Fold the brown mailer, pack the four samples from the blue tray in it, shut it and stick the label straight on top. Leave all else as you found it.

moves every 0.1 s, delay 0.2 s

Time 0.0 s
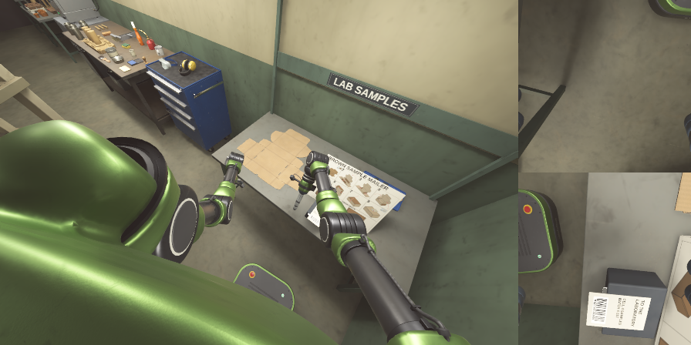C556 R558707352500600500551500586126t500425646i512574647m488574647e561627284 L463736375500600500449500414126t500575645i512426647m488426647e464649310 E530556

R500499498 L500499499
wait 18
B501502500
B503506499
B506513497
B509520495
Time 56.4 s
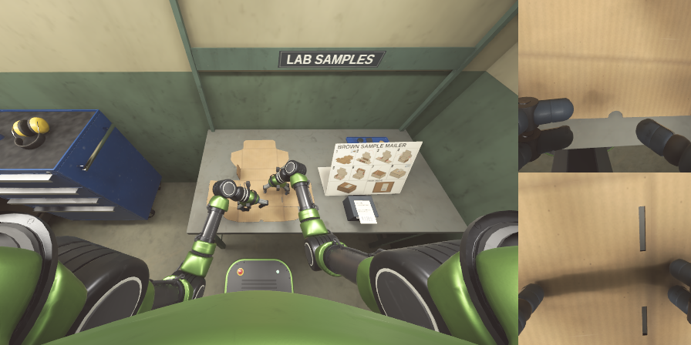C558 R526718355500600501600500500101t500441645i512559646m488559646e554654270 L497701325518598501598482500044t500531629i512470631m488470631e446657243 E500558

hold
L500500500
L492502500
L478505500500499500500
L461507499
L448506498
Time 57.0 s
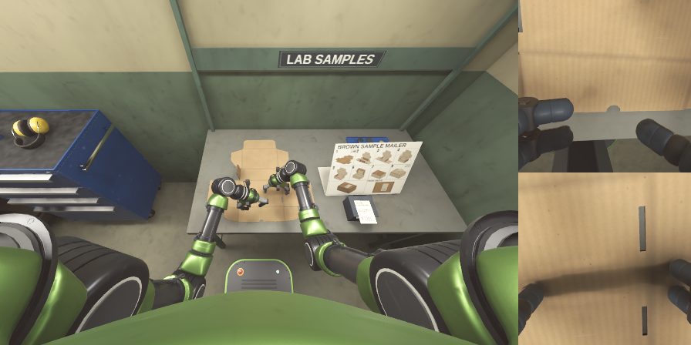C558 R526718355500600501600500500101t500441645i512559646m488559646e554654270 L496698325518598500598482500044t500531629i512470631m488470631e446658243 E500558

L441503498
L438501498
L441502498
L447507499
L459517499
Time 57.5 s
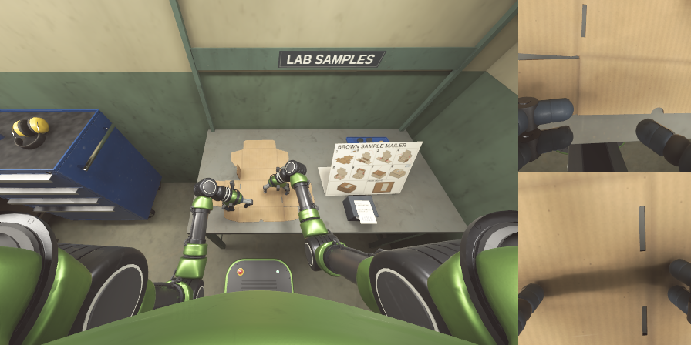C558 R526718355500600501600500500101t500441645i512560646m488559646e554654270 L477700325519598501598481501044t500531629i512470631m488470631e447657239 E500558

L475529500
L488539499
L495545500
L498539499
L499525500
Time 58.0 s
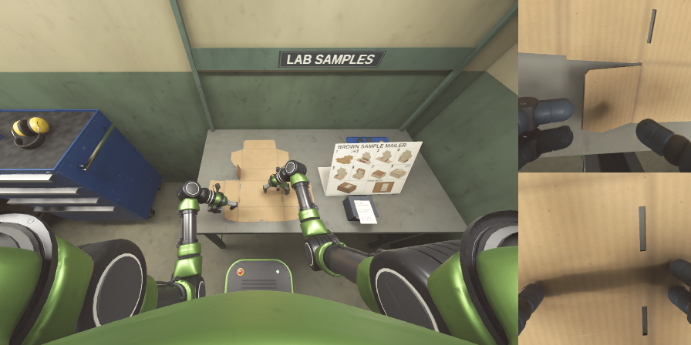C558 R526718355500600501600500500101t500441646i512560646m488559646e554654270 L461708325519598500598481501044t500531629i512470631m488470631e448657240 E500558

hold
hold
hold
hold
L502506500
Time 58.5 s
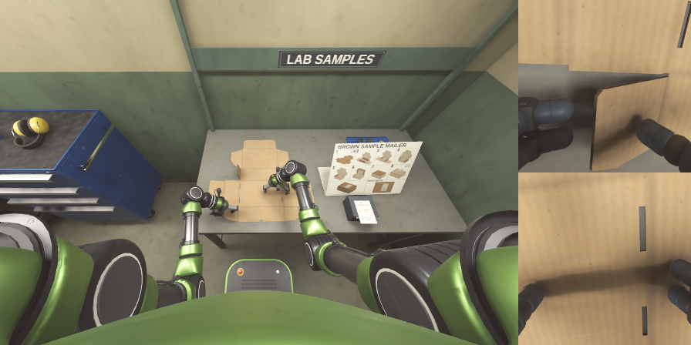C558 R526718355500600501600500500101t500441645i512560646m488559646e554654270 L461718325518598500598482501044t500531629i512470631m488470631e448657240 E500558

L505511500
L512511500
L519505500
L525497500
L529490500
L533481501
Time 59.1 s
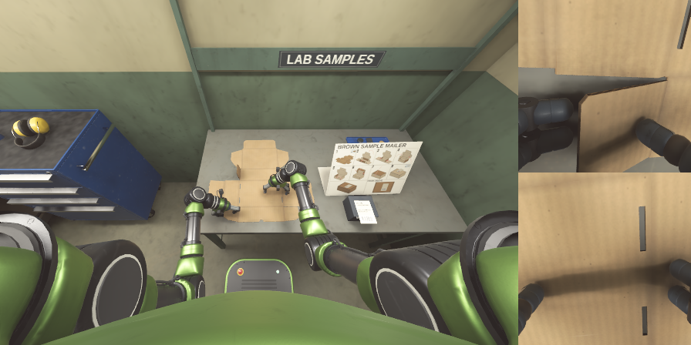C558 R526718355500600501600500500101t500441645i512560646m488559646e554654270 L464721325518598500598482501044t500531629i512470631m488470631e448657240 E500558

L537476500
L541474501
L543477500
L544485501i500501500
L543495501m500501499
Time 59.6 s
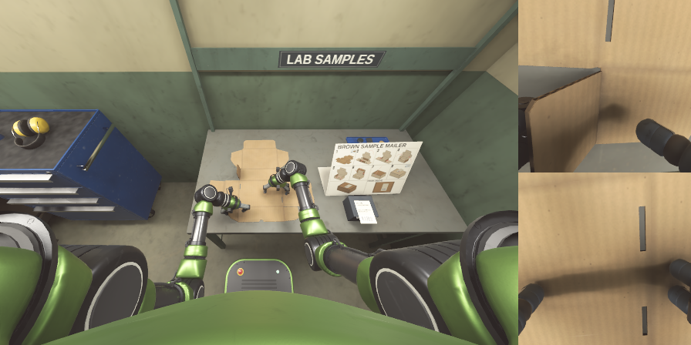C558 R526718355500600501600500500101t500441645i512560646m488559646e554654270 L477714325517598500598483501045t500531629i512469631m488469631e447657239 E500558

L538511500
L531524500m500502499
L521527499
L513519500m500501500
L508492500
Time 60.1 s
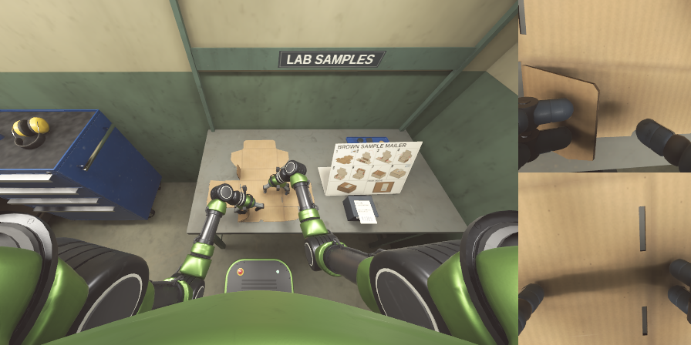C558 R526718355500600501600500500101t500441645i512560646m488559646e554654270 L493714325517598500598483501045t500531629i512470631m488470630e446657241 E500558

L506466500
L504445500
L502441499
L500455500
hold
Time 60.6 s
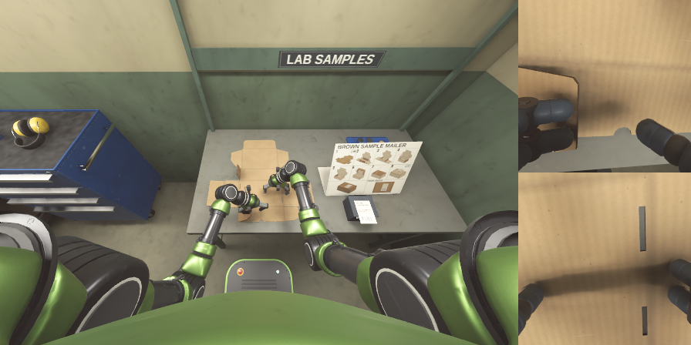C558 R526718355500600501600500500101t500441645i512560646m488559646e554654270 L497712325518598501598482501044t500531629i512470631m488470630e446657242 E500558

hold
hold
hold
hold
hold
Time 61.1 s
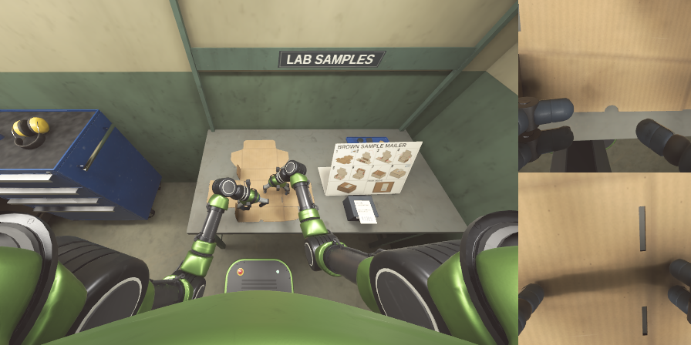C558 R526718355500600501600500500101t500441645i512560646m488559646e554654270 L497698325518598501598482501044t500531629i512470631m488470630e446658243 E500558

hold
hold
Lt500503504i500497503m500497504
Lt500515512i500486511m500486512
Lt500530516i500470516m500470516
Lt500535513i500462512m500462512
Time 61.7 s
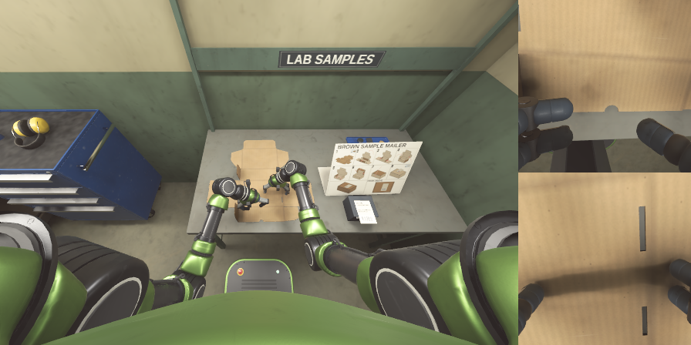C558 R526718355500600501600500500101t500441645i512560646m488559646e554654270 L497698325518598500598482501048t500533631i512468632m488469632e446658243 E500558

Lt500528505i500474506m500474506
hold
Lt500507499i500494500m500494500
Lm500496499
Lt500500499i500500499m500500499
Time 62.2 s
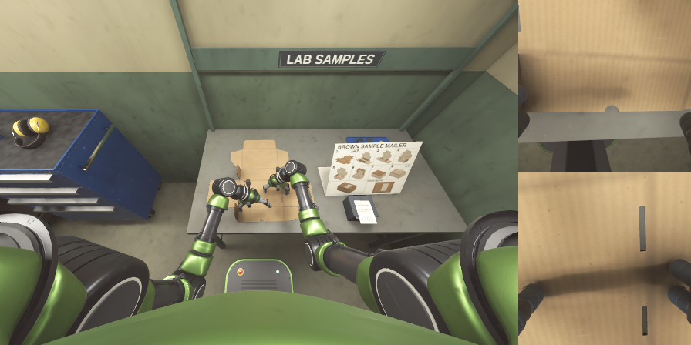C558 R526718355500600501600500500101t500441645i512560646m488559646e554654270 L497698325518598500598482501126t500573646i512430647m488430647e446658243 E500558

R501504497m500499501 L493502514500500502500t500489500i500511500m500510500
R502499497499500501500t500498500i500500501m500500501 L483506534500500506500t500488500m500511500
R503493497499499501500t500497500i500501501m500502501 L475508553500500509500t500488500i500511500m500511500
R503487498t500501500i500498500m500497500 L470510561500500511500t500496501i500502500m500502500
R505479503t500511500i500489500m500488500 L471513559500499511500t500499500
R508473508500499502500m500488500 L473518553500500510500t500497500i500501500m500501500
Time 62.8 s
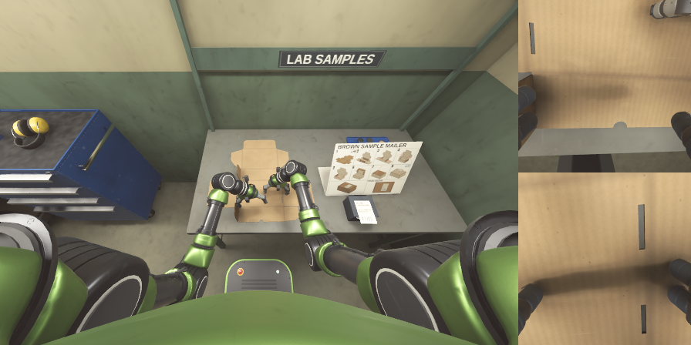C558 R526718354500600500600500501103t500440646i512560647m488560647e554654269 L493700333514599500599486501107t500563646i512438647m488439647e448657250 E500558

R512476515500500503500t500512500i500489500m500488500 L480530539500500508500t500485501i500511501m500512501
R517484522500500505500t500511494i500489495m500488493 L488542523t500473500i500521501m500521501
R520493527500500505500t500512491i500488492m500488490 L494546509t500502499i500501499m500501499
R521497528500500506500t500513485i500487486m500487485 L498540502
R522498529500500505500t500510491i500491492m500493494 L500527499
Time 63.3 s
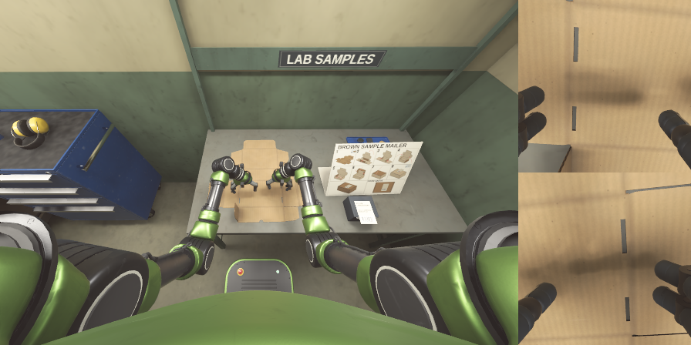C558 R529710357498600500600502501079t500452646i512548647m488547647e555653272 L484707352502600499600498501093t500554647i512444648m488444648e451655268 E500558

R522499529500500505500t500510498i500493499m500494499
R522499529500500505500t500503497i500498496m500497497 Lt500502500
R521499530500500506500t500503498i500498498m500498498 Lm500498500
R520499530500500506500t500509494i500493496m500493496 L498508498m500498501
R519500528501500505500t500499498i500499497m500500498 Li500499501
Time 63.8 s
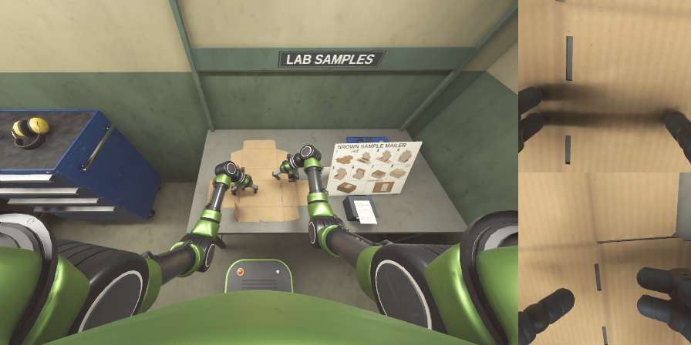C558 R538709370489599499599511501045t500470633i512531636m488531635e558649285 L483718355499600501600501501099t500558645i512442646m488443646e451654270 E500558

R516503522501500504500 Lt500501500
R512507516m500503499
R508511510 Lt500502500
R505513506i500501500 Lm500497501
R504513505
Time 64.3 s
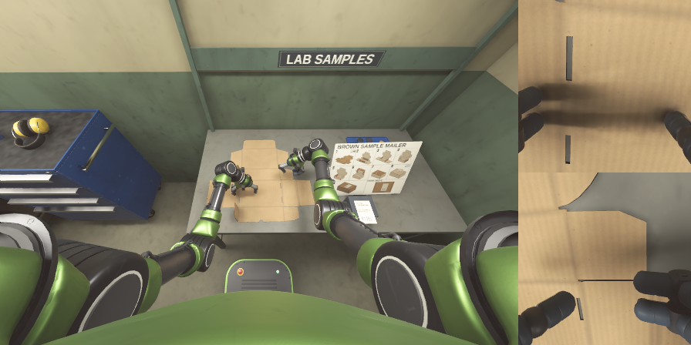C558 R545710380482598500598518501042t500470629i512529630m488529631e563642297 L483718354499600500600501501099t500558645i512442647m488443646e451654270 E500558

R504513504
R504513505 L498509497500500498500t500502500
R504513505 Li500498500
R502511503 Lm500496500
hold
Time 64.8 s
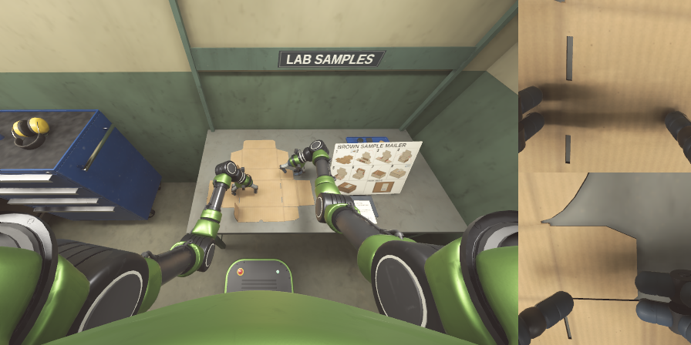C558 R547715383482598500598518501044t500469629i512530630m488530630e564639301 L483718355499600500600501501099t500559646i512442647m488443647e451654270 E500558

hold
R499500500
hold
Lm500496500
R499502500
R500508500
R501513500
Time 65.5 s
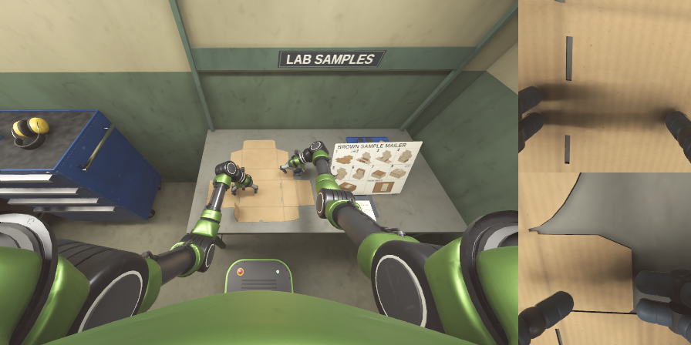C558 R548718384482598500598518501044t500469629i512530630m488530630e564637303 L483718354499600500600501502100t500559646i512442647m488443647e451654269 E500558

R499511500
R496506500 Lm500495500
R493502500
R491500500 Li500498499
R491500500
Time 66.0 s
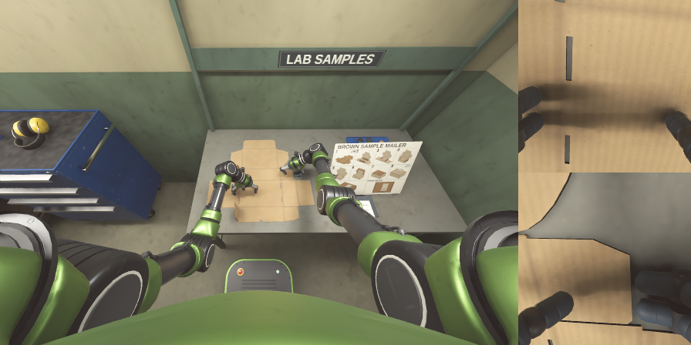C558 R548722384482598500598518501044t500469629i512530630m488530630e565635306 L483718354499600500600501502100t500559646i512442647m488442647e451654269 E500558

R491500500 Lm500495499
R493500499 Li500501500
hold
Ri500496500m500496500
Rm500495500 L498508497
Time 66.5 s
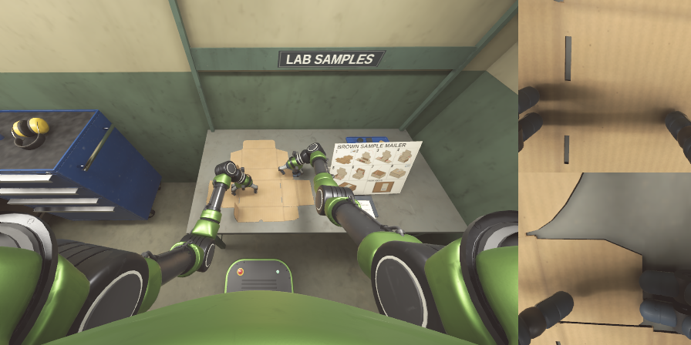C558 R545721384482598500598518501047t500469629i512533631m488533631e563635306 L483718355500600500600500502101t500559646i512440646m488442646e450654269 E500558

Ri500495500 Li500502501
Ri500494499m500494499 Lm500496501
R496500498i500493499m500493499 Li500503501
R496497498m500493499
R495490498i500493499m500493499 Li500504501
R494482498 Li500504501
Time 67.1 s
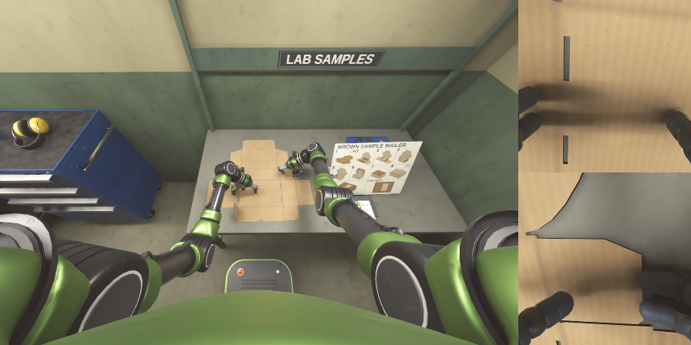C558 R545721384482598500598518501046t500469629i512532631m488532631e563636305 L482718354499600500600501502102t500559646i512440646m488441646e450654269 E500558

R490475498i500493498m500493498 Lm500498501
R485470498i500493498m500492498 Li500505501
R478469498499500500500i500493498
R473468499i500498499m500498499 Li500504501
R469472499i500503501m500503501 Lt500496501m500502501
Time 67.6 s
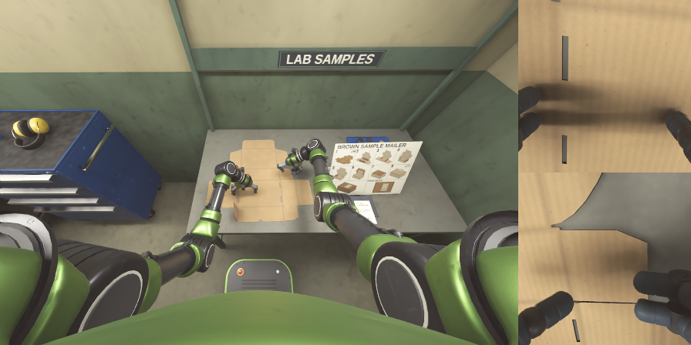C558 R543713384482598500598518502041t500469629i512527630m488527630e562639301 L482718354499600500600501502102t500559646i512441647m488440647e450654269 E500558

R464478499i500504501m500505501 Lt500491501i500506501m500505501
R460487499i500504501 Lt500487501i500509501m500509501
R458496499
R460508499 Lm500509501
R464520499 Lt500495501i500507501m500507501
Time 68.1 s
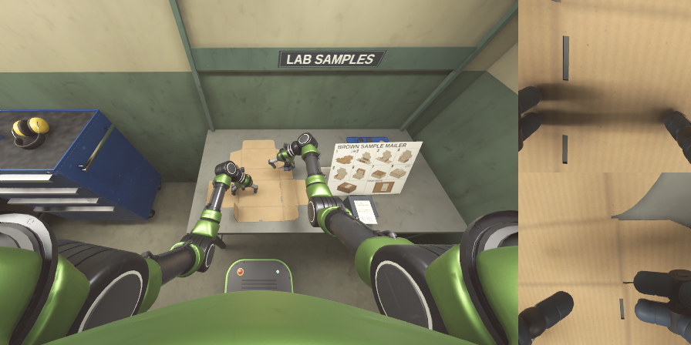C558 R530704384483598500598517501043t500469629i512529631m488529630e557641299 L483718355499600500600501502099t500557646i512441647m488441647e451654269 E500558

R469530499 Lt500498501i500505501m500505501
R472537499 Lt500500501i500503500m500504500
R478535500 Lt500501500m500503500
R484528499 Lt500502500i500502500
R490503500 Lm500502501
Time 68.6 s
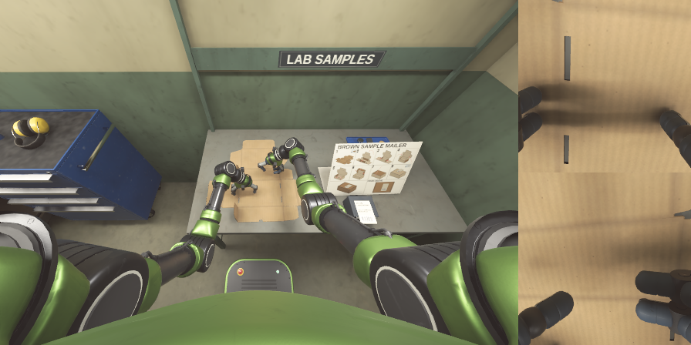C558 R516713384482598499598518501044t500469629i512530631m488530630e552639301 L483718355500600501600500502096t500555646i512442646m488441646e451654269 E500558

R493474499 Lt500503500i500501501
R503453497
R516446492
R531452487
R542460482 Lm500501501
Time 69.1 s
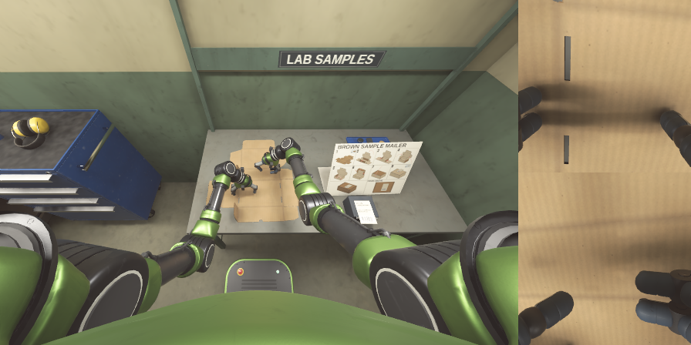C558 R513709383482598500598518501044t500469629i512530631m488530630e550639300 L483718354500600501600500502096t500555646i512442646m488441646e451654269 E500558

R550474477
R555488472
R558499468
R559505467
R558511469
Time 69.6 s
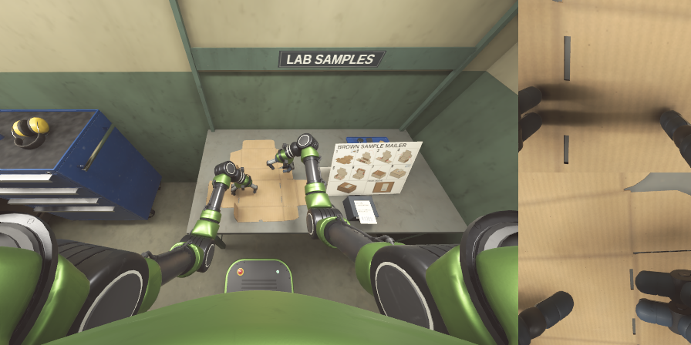C558 R530696375482598500598518501044t500469629i512530631m488530630e557646290 L483718355500600501600500502096t500555646i512442646m488441646e451654269 E500558

R558518472
R557524474
R557527476
R555528477 Lt500504500
R553529478 Li500501500
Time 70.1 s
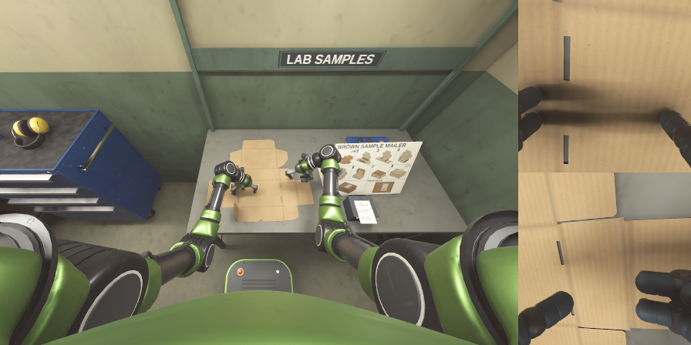C558 R554702363482598500598518501044t500469629i512530631m488530630e563651280 L483718355500600501600500502096t500555646i512442646m488441646e451654269 E500558

R543531481
R530535486
R516529491
R506518496
hold
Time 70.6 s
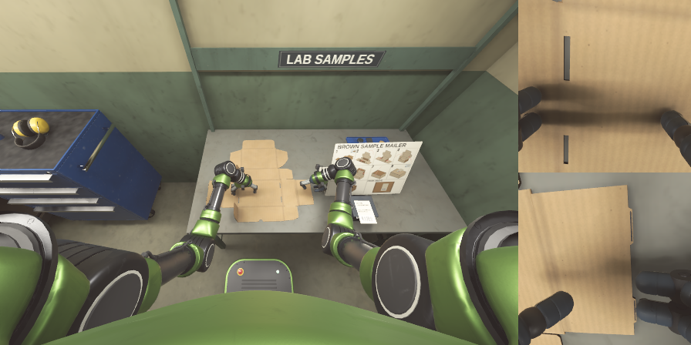C558 R572715356482598500598518501044t500469629i512530631m488530630e569652276 L482718355500600501600500502097t500555646i512442646m488441646e451654270 E500558

hold
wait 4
R499500501
hold
hold
hold
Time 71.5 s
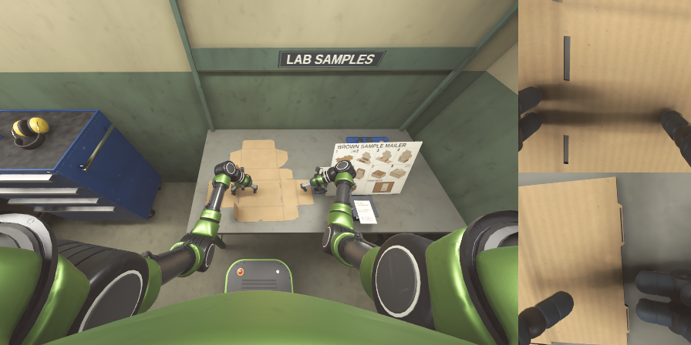C558 R573718355482598500598518501044t500469629i512530631m488530630e569651276 L482718355500600500600500502097t500556646i512442646m488441646e451654270 E500558

R498504500501500498500
R496508500502500496500
R494512500503499495500
R492512500503499494500
R492511500
R490508500
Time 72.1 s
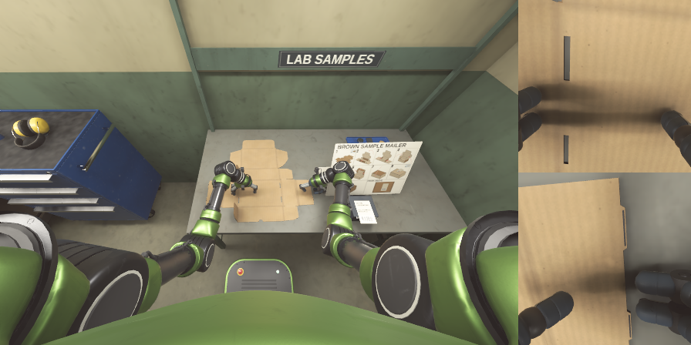C558 R572720355485599501599515502044t500469629i512530631m488530630e568652276 L482718355500600500600500502097t500556646i512442646m488441646e451654270 E500558

R490504500501500500500
R488503499500500503500
R490502499500500508500
R492501499500500512500m500498501
R494500499500500516500i500496500
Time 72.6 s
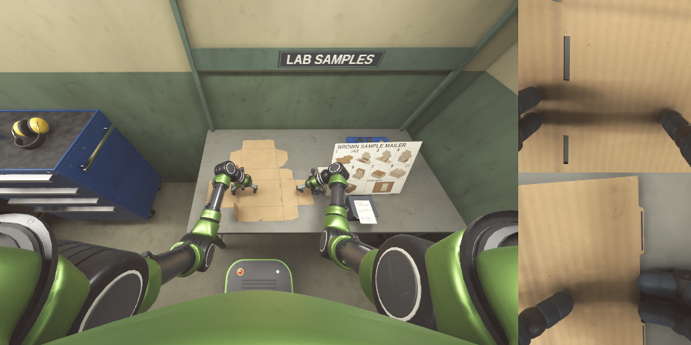C558 R569722356489599503599511502046t500469629i512532630m488532630e566653274 L482718355500600500600500502097t500556646i512442646m488441646e451654270 E500558

R494500499499499517500i500494500m500494501
R496498499499499514500i500493500m500493502
R496497499i500492500m500492502
R497496499i500491500m500491502
R496493499i500491499m500491501
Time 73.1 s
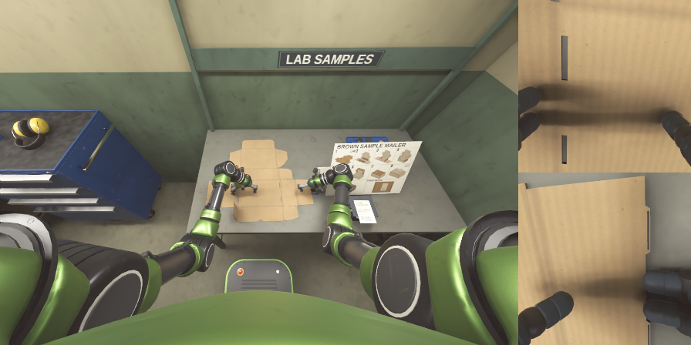C558 R568721356472596503596528503049t500469629i512534631m488535630e569651277 L482718355500600501600500502099t500556646i512441646m488439646e450654270 E500558

R494489499i500490498m500490499
R493485499i500490497m500489498
R493488499i500489496
Ri500489496m500488497
Ri500489496m500488497
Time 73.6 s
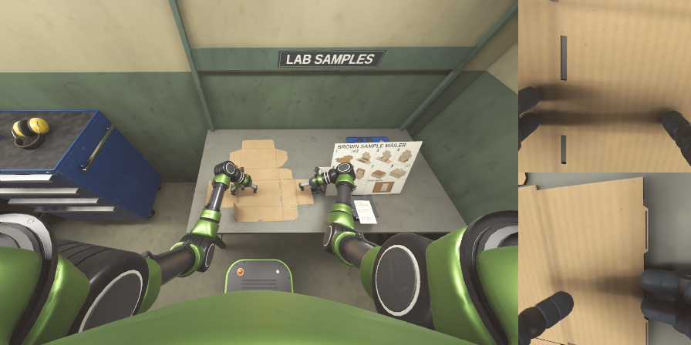C558 R568717356469595503595531503048t500469629i512534632m488534633e569651277 L482718355500600500600500502099t500556646i512441646m488439646e450654269 E500558

Ri500489496m500488497
Rm500489497
R494500499i500490497m500489497
R491495499500500499500i500490497
R487485499500500495500
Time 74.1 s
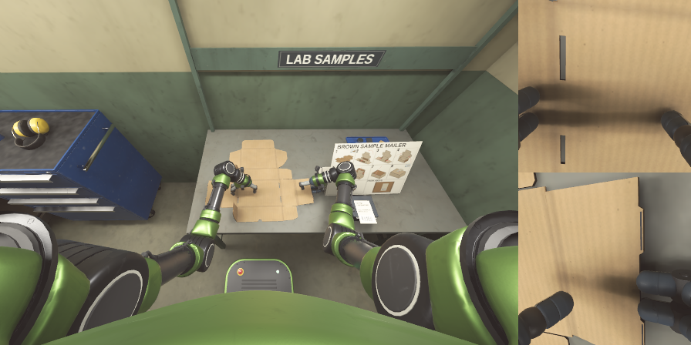C558 R568715356469595503595531503045t500469629i512530631m488531631e569651276 L482718355500600501600500502099t500556646i512440646m488438646e450654270 E500558

R479477498500500492500
R471472498500500490500
R469473498500500491500t500492509i500500509m500499509
R474478499t500489515i500505518m500503518
R489484500498500498500i500507519m500505519
